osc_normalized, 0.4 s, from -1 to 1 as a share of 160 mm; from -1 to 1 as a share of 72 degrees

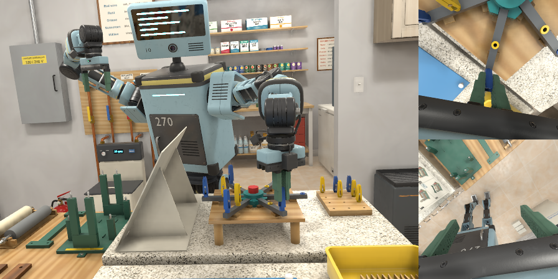R 326 -191 1317, 0 0 -100, 0 -100 0, 110. L 512 622 1034, 1 0 -100, -81 59 -1, 11. Base. Camera 1292 885 1336, -85 -50 -18, -50 86 -6

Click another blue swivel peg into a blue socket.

[0.000, 0.000, 0.000, 0.000, 0.000, 0.000, -1.00, 0.000, 0.000, -0.021, 0.000, 0.000, 0.000, 0.50, 0.000, 0.000, 0.000]
